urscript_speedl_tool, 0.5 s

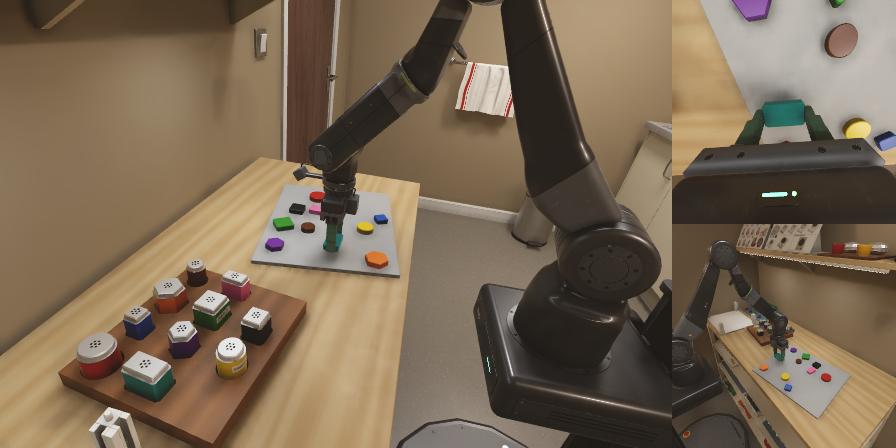R 31 449 713, 0 100 0, 22 0 98, 57. Camera 497, 4 50 87, 100 -8 0

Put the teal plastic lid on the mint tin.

speedl(in_tool([0.074, -0.186, -0.081, 0.00, 0.00, -0.63]), a=5)
rq_move(148)
